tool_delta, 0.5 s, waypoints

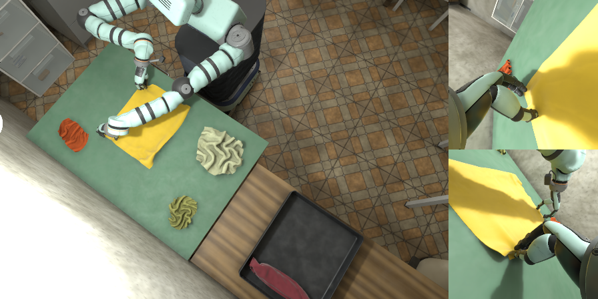R -373 1224 606, -2 100 -5, -42 -5 -91, 0, tips 11 31 104, 18 40 105, 6 42 105. L -512 1232 374, -9 97 -22, 92 0 -39, 42, tips 13 -12 105, 18 -66 105, 3 -67 106. Base. Camera 1245, -1 97 25, 100 1 0

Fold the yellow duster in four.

R500500501499500500500t506532482i497478487m498490494 L502501503500500500499t500498500i500500500m500502500 B500500500
